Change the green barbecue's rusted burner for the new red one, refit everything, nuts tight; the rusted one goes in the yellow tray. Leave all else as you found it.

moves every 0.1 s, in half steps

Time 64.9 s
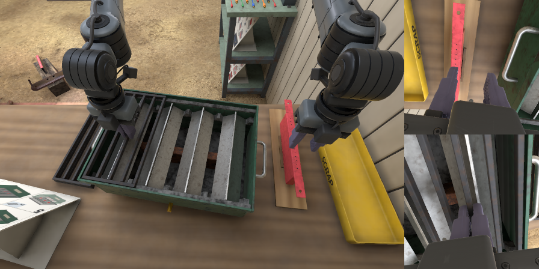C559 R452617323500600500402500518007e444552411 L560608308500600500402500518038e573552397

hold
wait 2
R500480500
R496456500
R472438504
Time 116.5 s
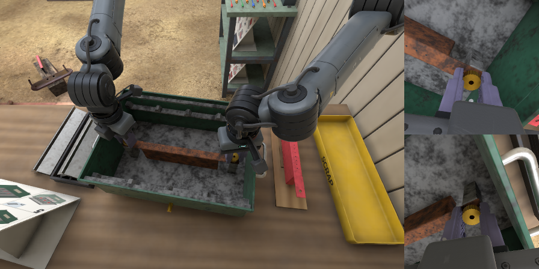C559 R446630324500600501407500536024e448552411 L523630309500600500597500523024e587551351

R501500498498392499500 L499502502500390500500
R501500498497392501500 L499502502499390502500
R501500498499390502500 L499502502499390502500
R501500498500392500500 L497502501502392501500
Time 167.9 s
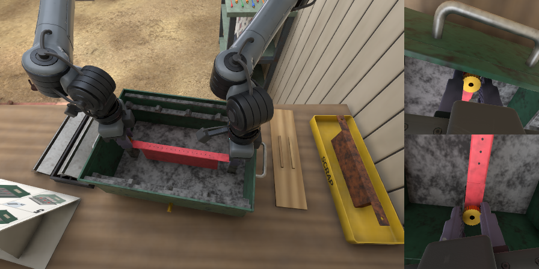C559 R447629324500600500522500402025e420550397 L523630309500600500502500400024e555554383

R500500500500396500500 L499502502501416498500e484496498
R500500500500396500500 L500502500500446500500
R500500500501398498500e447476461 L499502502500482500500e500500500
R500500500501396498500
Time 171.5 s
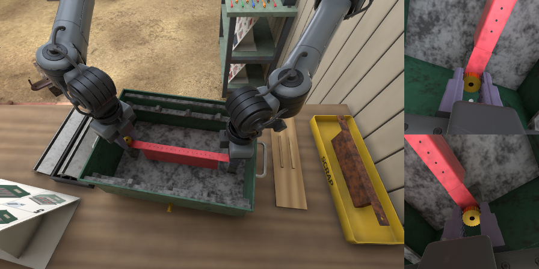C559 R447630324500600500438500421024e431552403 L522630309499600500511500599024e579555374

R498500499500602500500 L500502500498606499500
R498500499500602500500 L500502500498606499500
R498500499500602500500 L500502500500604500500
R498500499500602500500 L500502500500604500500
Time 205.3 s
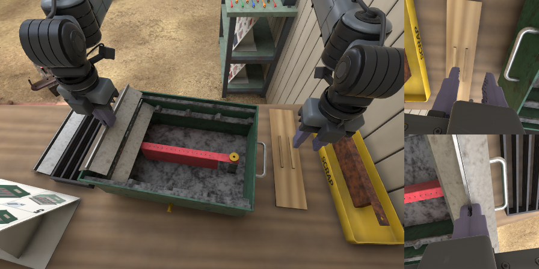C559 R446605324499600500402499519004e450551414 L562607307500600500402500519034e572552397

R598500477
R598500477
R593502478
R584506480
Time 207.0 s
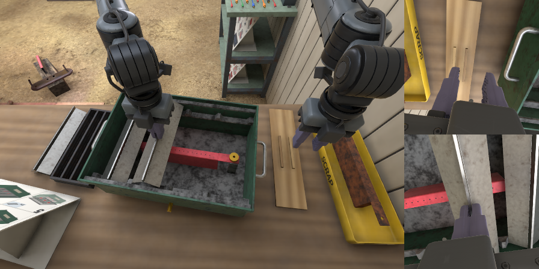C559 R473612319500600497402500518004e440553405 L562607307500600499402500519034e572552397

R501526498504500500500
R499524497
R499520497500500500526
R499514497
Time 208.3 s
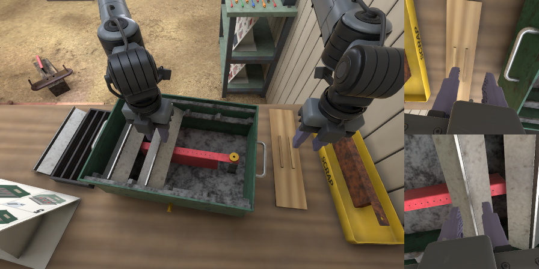C559 R472615319500600500402500519030e441554404 L562607307500600499402500519034e572552397

R469430507
R440454510
R412484514
R398498517
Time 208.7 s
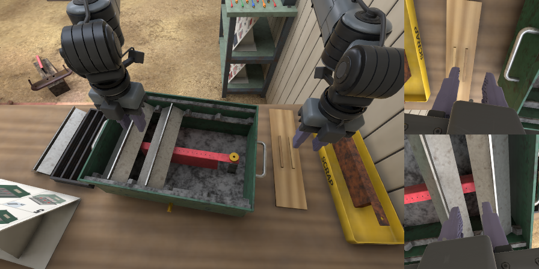C559 R456605321500600500402500519030e445552410 L562607307500600500402500519034e572552397

R398500517
R398500517
R398500517
R396500516
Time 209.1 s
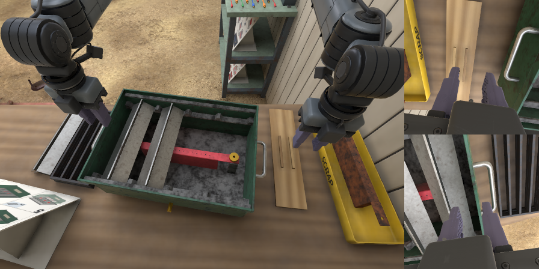C559 R437605325501600500402501519030e455551413 L562607307500600499402500519034e572552397

R396502516
R398506517502500501500
R400512517
R401522515
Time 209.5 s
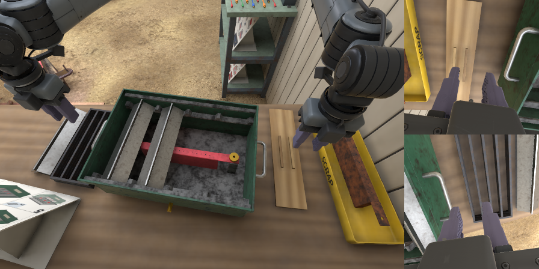C559 R411607329501600500402501519030e462552405 L562607307500600499402500519034e572552397

R403534514
R408546514
R415554513
R419562512
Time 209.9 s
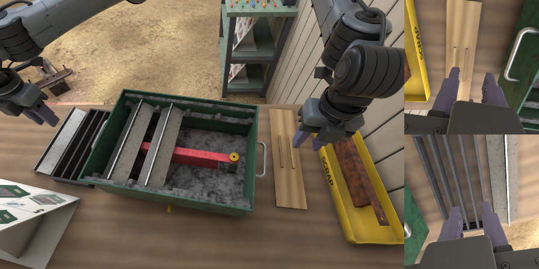C559 R392618333501600501402501519030e458555395 L562607307500600499402500519034e572552397

R424568512
R428568512
R435562510
R449548507
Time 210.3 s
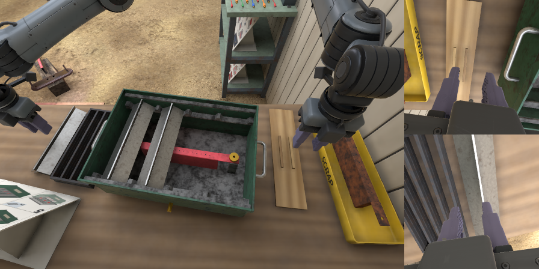C559 R377632336501600501402501519030e448556389 L562607307500600499402500519034e572552397

R466532503
R484516502
R496504500
hold
hold
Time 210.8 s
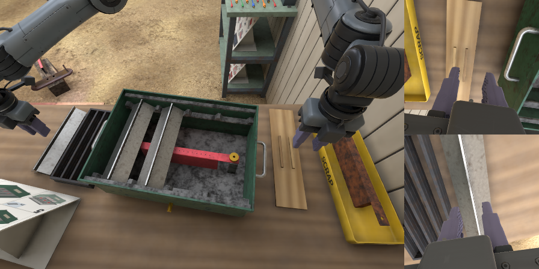C559 R374635336500600501402500519030e444556387 L562607307500600499402500519034e572552397

R501514507
R503528514
R504538521
R502542520
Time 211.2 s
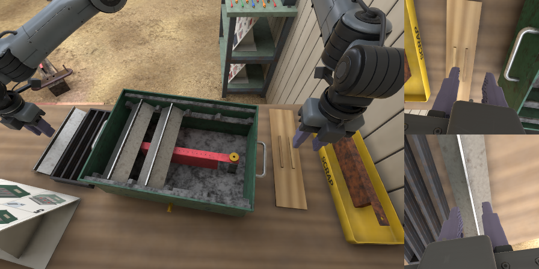C559 R374640339500600501402500519030e443556389 L562607307500600499402500519034e572552397

R502540516
R503534510
R500530504
R501526503499500502470
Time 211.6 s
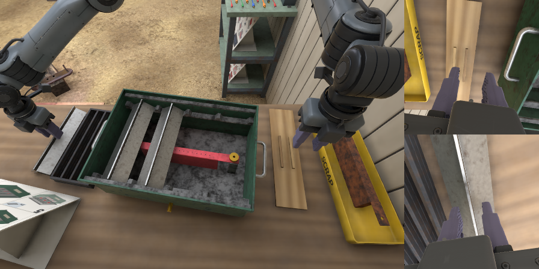C559 R375648342500600501402500519030e441555389 L562607307500600499402500519034e572552397

R500516500
hold
R499500497
hold
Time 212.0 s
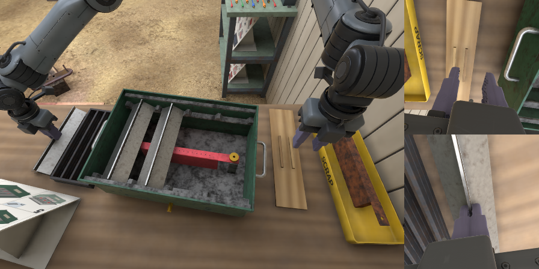C559 R375651342500600500402499519004e441555389 L562607307500600499402500519034e572552397

hold
hold
hold
R500478500
R503452499
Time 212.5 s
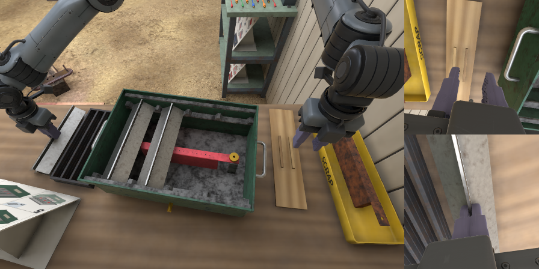C559 R375649341500600500402500518004e441555389 L562607307500600499402500519034e572552397

R508426497
R520410493
R541408484
R559416477
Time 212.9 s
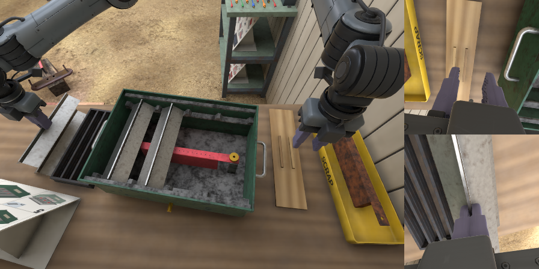C559 R382628339499600500402499519004e451555392 L562607307500600499402500519034e572552397

R569422474
R572426473
R578432474
R585440472
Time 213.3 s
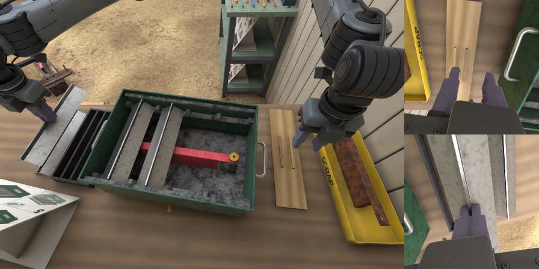C559 R398613333499600500402499519004e459554398 L562607307500600500402500519034e572552397

R590450474
R597460475
R601474475
R603486475
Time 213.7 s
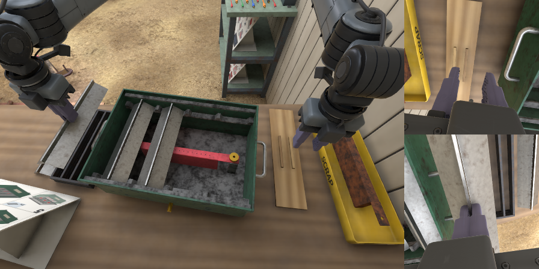C559 R420605328499600500402499519004e460552408 L562607307500600500402500519034e572552397

R604494478
R608498479
R608498479
R608498479
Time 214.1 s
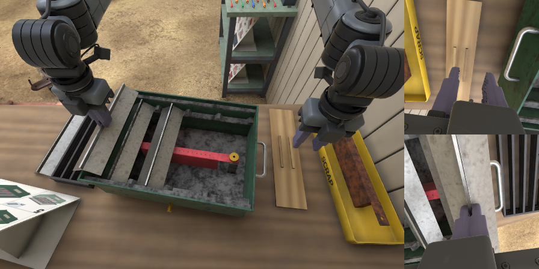C559 R443605323499600500402499519004e451551414 L562607307500600500402500519034e572552397

R606500479
R607500481
R607500481
R607500481
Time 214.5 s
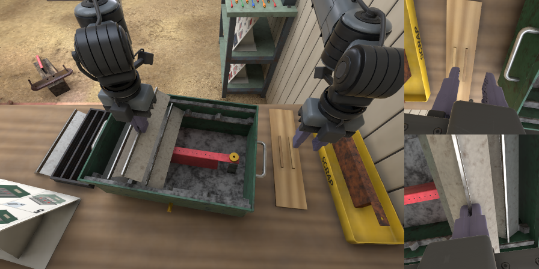C559 R467605319499600500402499519004e442553407 L562607307500600499402500519034e572552397

R606498479
R606500479
R603502480
R594506482
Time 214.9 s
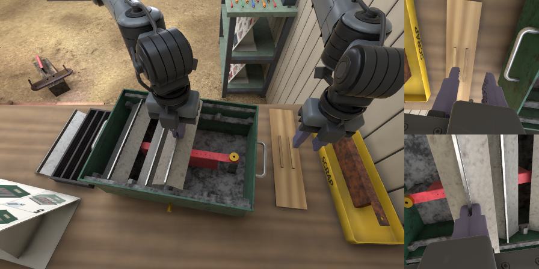C559 R490605315499600500402499519004e443555394 L562607307500600499402500519034e572552397

R564516487
R531526493
R509520499
hold
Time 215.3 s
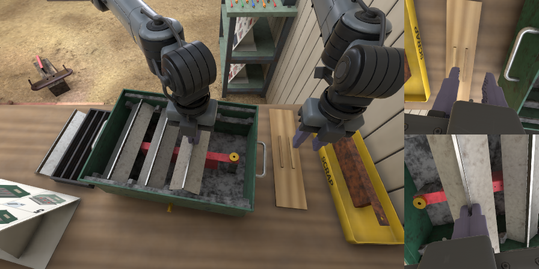C559 R496610314500600500402500519004e446556388 L562607307500600499402500519034e572552397

hold
hold
R500506500494500500500
R502512501488500502500
R501510507
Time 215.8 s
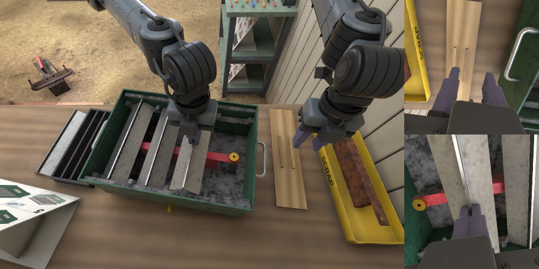C559 R496611314499600496402500519004e442556388 L562607307500600500402500519034e572552397

R501506509
R502512505503500497500
R500520500505500498500
R501524498507500499500
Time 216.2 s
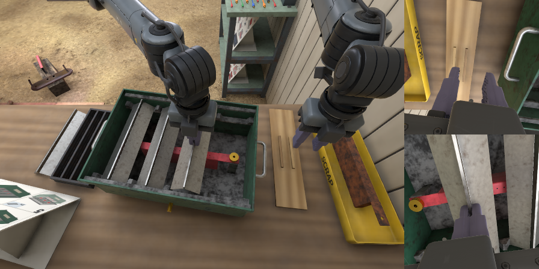C559 R496615315500600497402500519004e443556390 L562607307500600499402500519034e572552397

R499526497
R499524497503500499500
R499520497500500500526
R501514498
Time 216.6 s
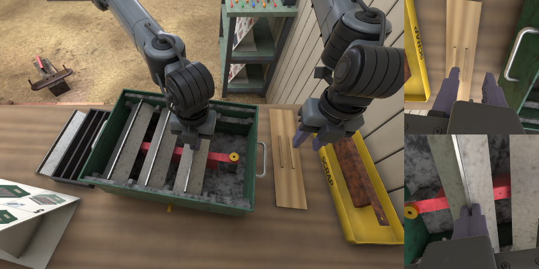C559 R496620314500600500402500518004e446556389 L562607307500600499402500519034e572552397

R498508499
R500500500
hold
hold
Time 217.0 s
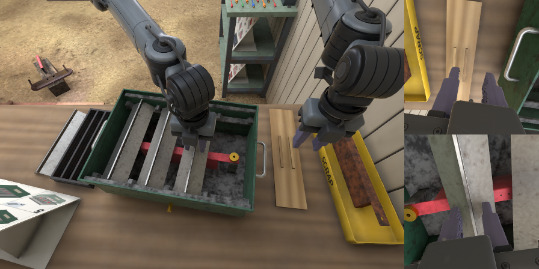C559 R496621314500600499402500519030e445556389 L562607307500600499402500519034e572552397

hold
hold
R500478500
R497454501
R488432502
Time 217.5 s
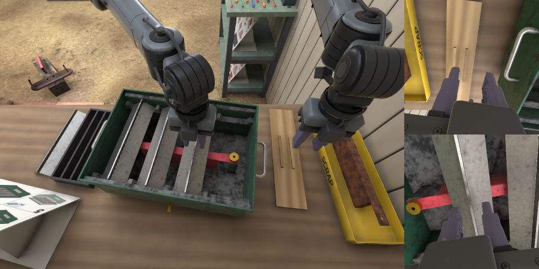C559 R496614314500600499402500518030e445556389 L562607307500600499402500519034e572552397

R474424505
R442448511502500501500
R409480517
R395498519
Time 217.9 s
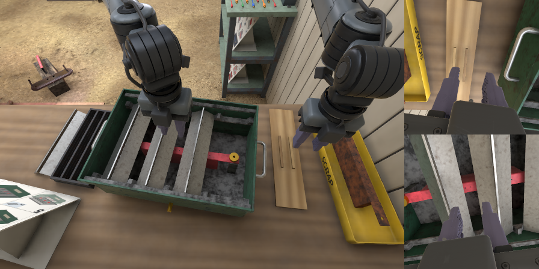C559 R481605317500600500402500518030e442555397 L562607307500600500402500519034e572552397

R395502518
R396500516
R395500518e525488549
R395502518e535490540
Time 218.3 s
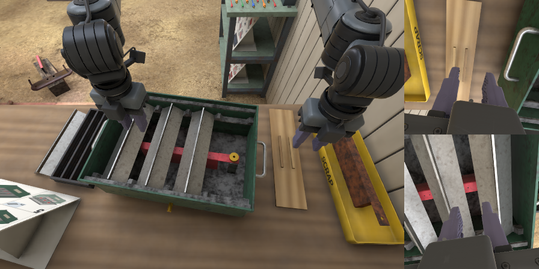C559 R457605321501600500402501518030e445552410 L562607307500600499402500519034e572552397

R395502518e536492528
R394500517
R394500517
R396500516
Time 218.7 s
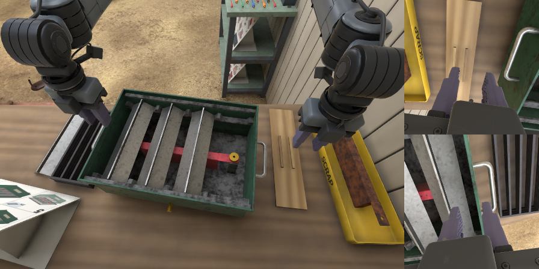C559 R434605325501600500402501518030e456551413 L562607307500600499402500519034e572552397

R396500516
R395506518
R395514518
R401526515
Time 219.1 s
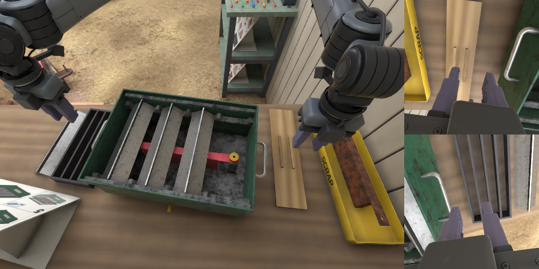C559 R411607330501600500402501518030e462552405 L562607307500600499402500519034e572552397

R406540513
R409552512
R415562513
R422570511
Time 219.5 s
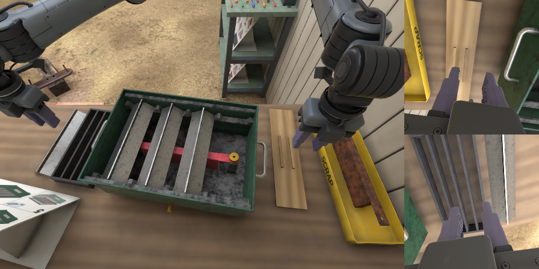C559 R392619333501600500402501518030e458555395 L562607307500600499402500519034e572552397

R426576511
R432574509
R438570509
R452554506
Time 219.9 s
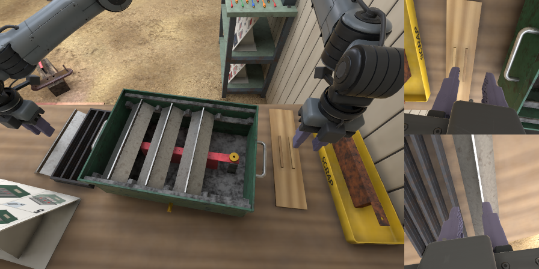C559 R377635336500600500402500519030e447556389 L562607307500600499402500519034e572552397

R466536503
R484518502
hold
hold
hold
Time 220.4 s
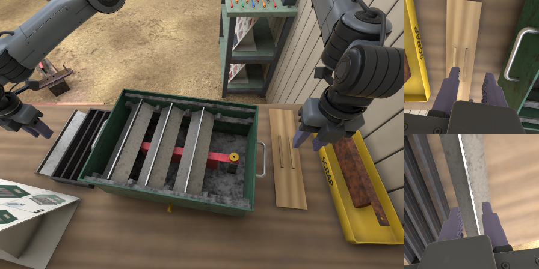C559 R374638336500600500402500518030e442556388 L562607307500600499402500519034e572552397

hold
R501514507
R503528514
R503538519
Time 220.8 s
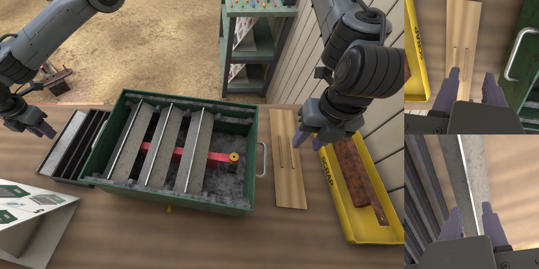C559 R374643338500600500402500518030e442556388 L562607307500600499402500519034e572552397

R504542521
R504540517
R503536510
R498530504
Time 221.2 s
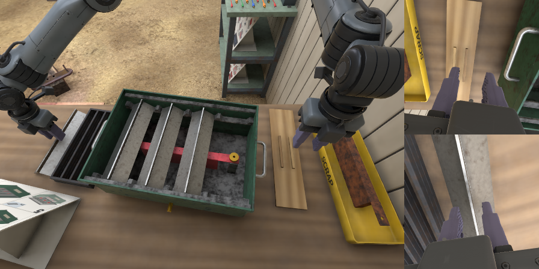C559 R375651341500600500402500519030e440555389 L562607307500600499402500519034e572552397

R499524502500500500470
R500514500
R501506498
hold
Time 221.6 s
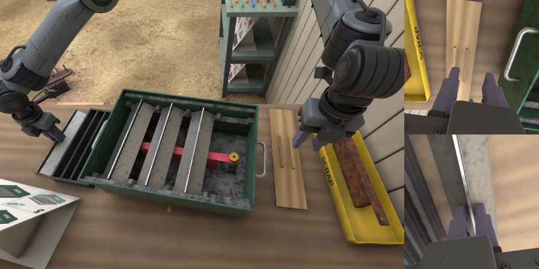C559 R375654341500600500402500518007e438555388 L562607307500600499402500519034e572552397

hold
hold
hold
hold
R500478500
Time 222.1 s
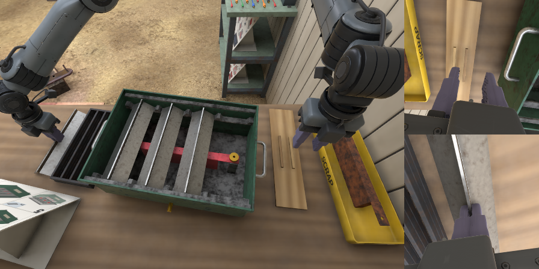C559 R375654342500600500402500518004e438555388 L562607307500600499402500519034e572552397

R503452499
R509424495
R518406492
R538406485
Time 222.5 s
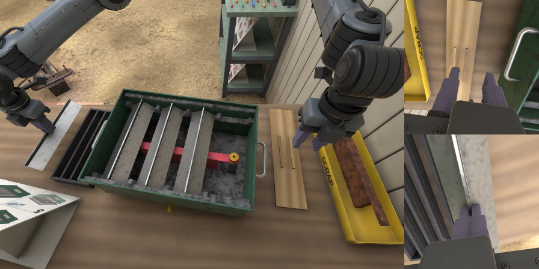C559 R378636340500600500402500519004e446556391 L562607307500600500402500519034e572552397

R556412480
R566418475
R569420474
R573426474
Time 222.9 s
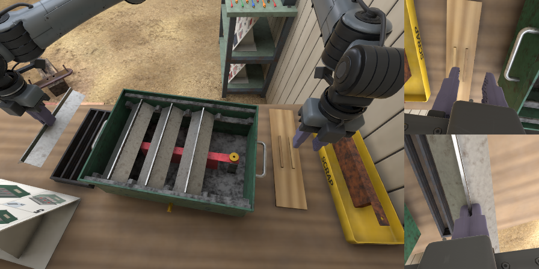C559 R393618335500600500402500519004e457555396 L562607307500600500402500519034e572552397

R580432474
R589442474
R595454474
R599470476
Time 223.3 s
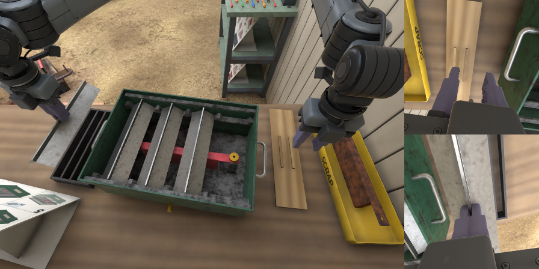C559 R413606329500600500402500519004e462553404 L562607307500600500402500519034e572552397

R603482475
R608490475
R609496478
R608500479
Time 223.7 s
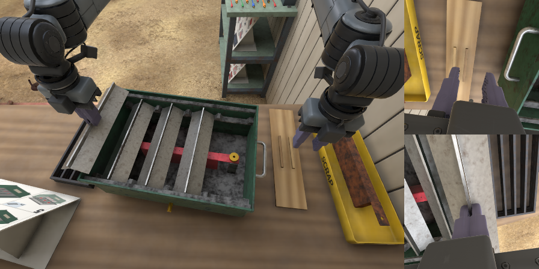C559 R436605324500600500402500519004e456551412 L562607307500600500402500519034e572552397

R610500480
R610500480
R608500479
R607500481
